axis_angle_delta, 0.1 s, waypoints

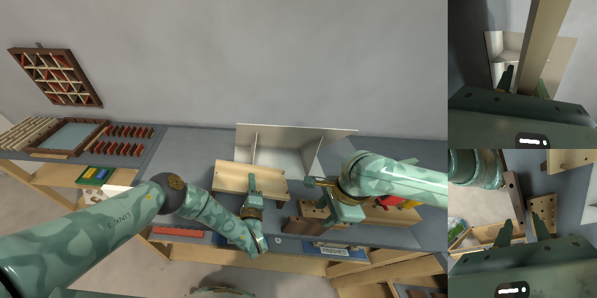R 344 -270 154, 0 -1 -100, 100 -1 0, 42. L 477 -64 109, 100 0 0, 0 -16 99, 36. Base. Head 5 46. Camera 130 6 626, 70 6 -72, 8 -100 0

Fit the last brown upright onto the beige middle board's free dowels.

right position: -0.4 0.0 -2.4; rotation: 0.44 -0.16 -0.88 0.9
left position: 0.0 0.0 0.0; rotation: -0.82 -0.57 -0.04 0.5
base: 0.0 0.0 0.0
head: -0.4 0.0
